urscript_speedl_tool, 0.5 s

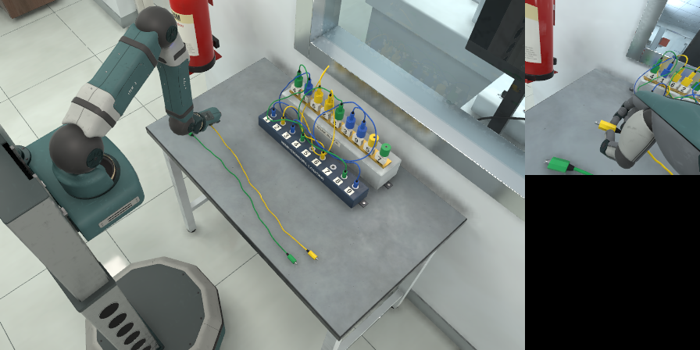R -204 1262 1083, -16 93 34, 82 -7 57, 2, tips 18 34 106, 18 58 108, 6 44 69. Base. Camera 2125, -1 82 57, 100 1 0

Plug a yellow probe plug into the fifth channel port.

speedl(in_tool([-0.106, 0.112, -0.131, -0.20, -0.52, -0.44]), a=5)
rq_move(255)
set_thumb([-0.001, -0.002, 0.000])
set_index([-0.002, 0.002, 0.001])
set_middle([0.000, 0.003, -0.006])
set_base([0.000, 0.000, 0.000])
